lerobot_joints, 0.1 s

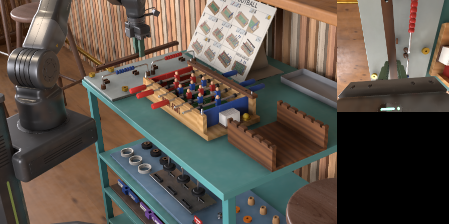R joints -17 52 73 0 54 31, 631 109 94, 0 1 -100, -24 -97 -1, 21. Torso joints 423. Base. Camera -849 -1341 897, 66 59 -46, 64 -77 -7
{"j1.pos": -17.1, "j2.pos": 52.1, "j3.pos": 73.0, "j4.pos": 0.3, "j5.pos": 54.4, "j6.pos": 31.0, "grip.pos": 19, "t1.pos": 422.7, "forward.pos": 0.0, "left.pos": 0.0, "turn_left.pos": 0.0}

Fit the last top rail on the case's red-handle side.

{"j1.pos": -13.6, "j2.pos": 46.5, "j3.pos": 79.1, "j4.pos": 0.0, "j5.pos": 54.1, "j6.pos": 16.7, "grip.pos": 0, "t1.pos": 422.6, "forward.pos": 0.0, "left.pos": -0.1, "turn_left.pos": 0.0}
